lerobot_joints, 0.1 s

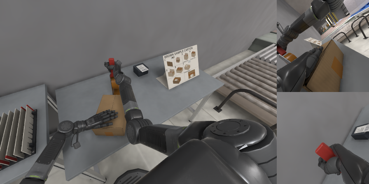R joints 39 -13 23 67 22 -20 46, 740 -199 287, 81 59 -4, 59 -81 -6, 0, tips 27 51 114, 21 43 91, 6 33 76, -9 27 74, -20 27 73. L joints 35 14 -48 64 99 -57 -83, 445 -44 46, 0 -45 -89, 1 89 -45, 30, tips 56 -104 74, 27 -144 97, 4 -154 102, -18 -145 97, -40 -123 85. Torso joints 368. Base. Head -32 46. Camera 63 -43 701, 58 -37 -72, -53 -85 0
{"right_j1.pos": 39.1, "right_j2.pos": -13.1, "right_j3.pos": 22.8, "right_j4.pos": 67.3, "right_j5.pos": 22.1, "right_j6.pos": -20.1, "right_j7.pos": 45.7, "right_grip.pos": 0, "right_thumb_x.pos": 26.9, "right_thumb_y.pos": 50.9, "right_thumb_z.pos": 114.1, "right_index_x.pos": 20.7, "right_index_y.pos": 43.5, "right_index_z.pos": 91.5, "right_middle_x.pos": 5.7, "right_middle_y.pos": 32.5, "right_middle_z.pos": 76.2, "right_ring_x.pos": -8.5, "right_ring_y.pos": 26.7, "right_ring_z.pos": 73.5, "right_little_x.pos": -20.2, "right_little_y.pos": 26.9, "right_little_z.pos": 72.5, "left_j1.pos": 34.7, "left_j2.pos": 14.4, "left_j3.pos": -47.9, "left_j4.pos": 64.3, "left_j5.pos": 98.5, "left_j6.pos": -57.2, "left_j7.pos": -82.7, "left_grip.pos": 31, "left_thumb_x.pos": 55.5, "left_thumb_y.pos": -104.1, "left_thumb_z.pos": 74.3, "left_index_x.pos": 26.7, "left_index_y.pos": -143.8, "left_index_z.pos": 96.6, "left_middle_x.pos": 4.1, "left_middle_y.pos": -153.6, "left_middle_z.pos": 101.8, "left_ring_x.pos": -17.9, "left_ring_y.pos": -144.9, "left_ring_z.pos": 97.3, "left_little_x.pos": -40.0, "left_little_y.pos": -123.2, "left_little_z.pos": 85.2, "t1.pos": 367.9, "forward.pos": 0.0, "left.pos": 0.0, "turn_left.pos": 0.0, "pan.pos": -32.1, "tilt.pos": 46.0}

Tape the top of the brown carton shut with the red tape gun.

{"right_j1.pos": 39.6, "right_j2.pos": -14.6, "right_j3.pos": 22.1, "right_j4.pos": 72.8, "right_j5.pos": 12.3, "right_j6.pos": -24.8, "right_j7.pos": 54.4, "right_grip.pos": 0, "right_thumb_x.pos": 30.5, "right_thumb_y.pos": 66.1, "right_thumb_z.pos": 106.0, "right_index_x.pos": 19.8, "right_index_y.pos": 36.9, "right_index_z.pos": 84.9, "right_middle_x.pos": 6.0, "right_middle_y.pos": 31.8, "right_middle_z.pos": 71.5, "right_ring_x.pos": -8.2, "right_ring_y.pos": 26.4, "right_ring_z.pos": 70.9, "right_little_x.pos": -19.3, "right_little_y.pos": 24.5, "right_little_z.pos": 65.1, "left_j1.pos": 34.9, "left_j2.pos": 14.5, "left_j3.pos": -48.6, "left_j4.pos": 64.3, "left_j5.pos": 97.3, "left_j6.pos": -56.9, "left_j7.pos": -81.8, "left_grip.pos": 28, "left_thumb_x.pos": 54.9, "left_thumb_y.pos": -103.6, "left_thumb_z.pos": 75.0, "left_index_x.pos": 26.7, "left_index_y.pos": -140.3, "left_index_z.pos": 99.6, "left_middle_x.pos": 4.3, "left_middle_y.pos": -149.6, "left_middle_z.pos": 106.3, "left_ring_x.pos": -17.7, "left_ring_y.pos": -142.0, "left_ring_z.pos": 100.9, "left_little_x.pos": -39.2, "left_little_y.pos": -123.0, "left_little_z.pos": 85.0, "t1.pos": 366.9, "forward.pos": 0.0, "left.pos": 0.1, "turn_left.pos": 0.0, "pan.pos": -31.9, "tilt.pos": 46.0}
